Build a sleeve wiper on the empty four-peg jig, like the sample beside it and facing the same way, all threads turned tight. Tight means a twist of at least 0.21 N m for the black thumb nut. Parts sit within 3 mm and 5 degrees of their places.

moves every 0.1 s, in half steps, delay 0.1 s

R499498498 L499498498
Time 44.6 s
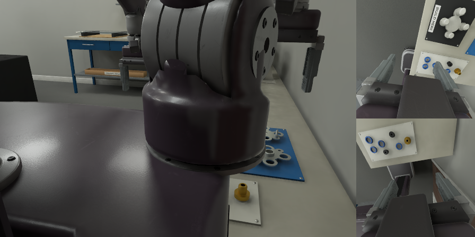C522 R543534362500600500598500479094e512432319 L472558439501600500598499479094e443463388

B500502497
B500507490
R496498498 B501514481
B502521471
B503527461
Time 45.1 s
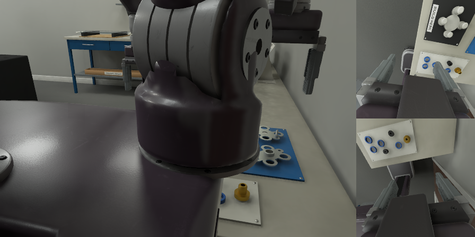C522 R541535360500600500597500476094e509432318 L474558440500600500597500475094e443464389

B503533451
B504539443
B505544436
B506548430
B506552426
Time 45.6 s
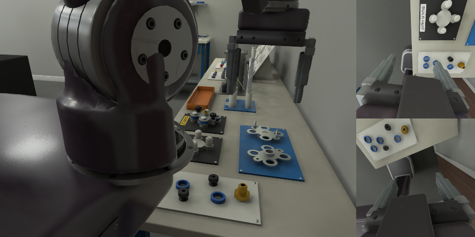C522 R532534349500600500590500457094e494432315 L481558441500600500590500456094e441464396

B507555421
B507556418
B508557416
B508557417
B507557418
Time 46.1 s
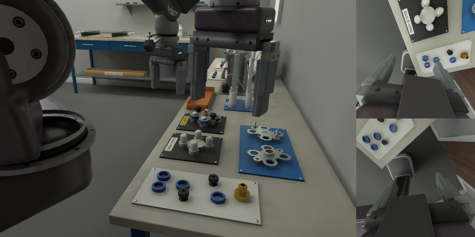C522 R514534337500600500574500432094e468432315 L492558439500600500573500432094e442464408

B507555420
B507553424
B506550428
B505546434
B505540441
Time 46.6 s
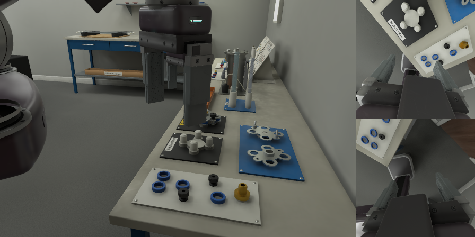C522 R494534331500600500552500415094e444432323 L502558436500600500551499414094e445464420

B504535448
B503530457
B502523467
B501516476
B500509486
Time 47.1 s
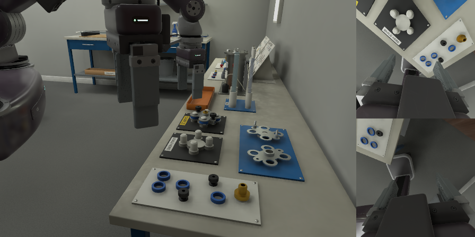C522 R483534330500600500538500407094e431432331 L507558432500600499537499407094e449464426

hold
hold
hold
hold
hold
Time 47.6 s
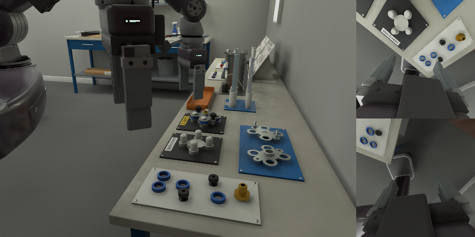C522 R482535329500600500536500407094e429432332 L508558431500600500535500406094e449464427

hold
B501503497
B502509491
B505516484
B507523476
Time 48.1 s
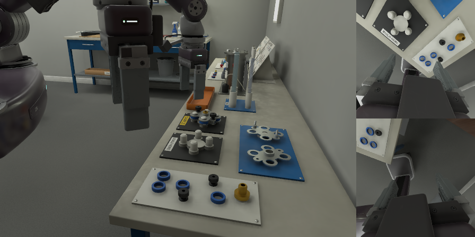C522 R481535329500600500534500406094e429432333 L509558431500600500534500406094e450464427

B510531469
B512538462
B514544456
B516549450
B518554445
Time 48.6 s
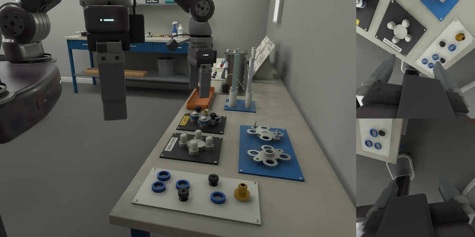C522 R474534338500600500522500402094e423432346 L515558435500600500521500402094e456464438

B520558440
B521563436
B523566432
B524568430
B525569429
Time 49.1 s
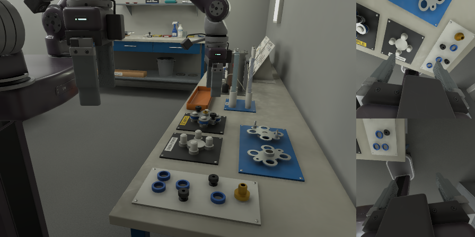C522 R465534353500600500499500400094e417432372 L527558438500600500498500400094e469464454

B524570428
B524570428
B524569429
B524567431
B523565433
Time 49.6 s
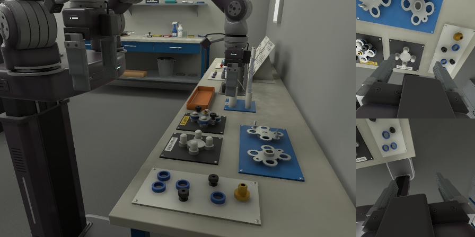C522 R459534372500600500473500404094e418432403 L541558438500600499472499404094e489464468

B521562436
B520558441
B518554445
B516549450
B514543456
